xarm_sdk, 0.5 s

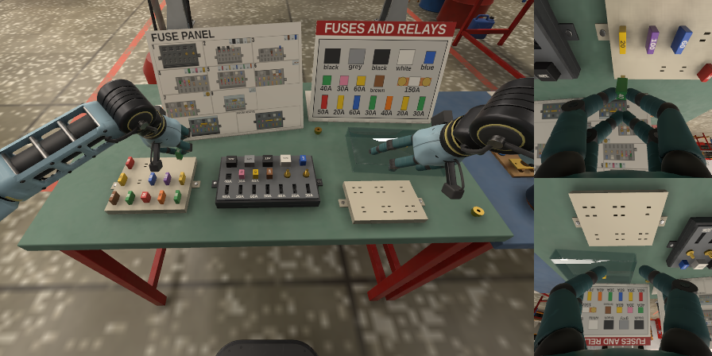R 474 -295 170, 50 1 -87, -2 100 0, 41, tips 18 -29 131, 19 29 131, -19 66 131, -19 -66 131. L 582 231 108, 50 0 -86, -1 100 -1, 7, tips 18 9 130, 19 -14 130, -19 -5 130, -19 5 130. Base. Head 0 52. Camera 129 0 541, 62 0 -78, 0 -100 0
right.set_servo_cartesian([474.3, -295.2, 169.8, -179.9, 30.0, -179.0])
right.set_gripper_position(313)
right.move_thumb(18.1, -28.8, 130.9)
right.move_index(18.6, 28.6, 130.9)
right.move_middle(-18.6, 66.1, 131.3)
right.move_ring(-18.6, -66.3, 131.3)
left.set_servo_cartesian([582.1, 231.0, 108.2, -179.4, 30.2, -179.3])
left.set_gripper_position(53)
left.move_thumb(18.0, 9.4, 129.7)
left.move_index(18.6, -13.7, 130.3)
left.move_middle(-18.6, -4.7, 130.1)
left.move_ring(-18.6, 4.5, 130.2)
base.move(0.0, 0.0, 0.0)
head.move(0.0, 51.5)

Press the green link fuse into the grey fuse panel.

right.set_servo_cartesian([474.1, -295.6, 169.7, -180.0, 30.0, -179.0])
right.move_thumb(18.2, -29.6, 130.9)
right.move_index(18.6, 28.4, 130.7)
right.move_middle(-18.6, 66.3, 131.4)
right.move_ring(-18.6, -66.0, 131.4)
left.set_servo_cartesian([550.9, 114.6, 100.8, -177.0, 29.6, -178.8])
left.set_gripper_position(0)
left.move_thumb(18.1, -16.6, 113.7)
left.move_index(18.6, 25.9, 101.6)
left.move_middle(-18.6, 31.8, 98.8)
left.move_ring(-18.6, -32.0, 98.9)
base.move(-0.1, -0.1, 0.0)
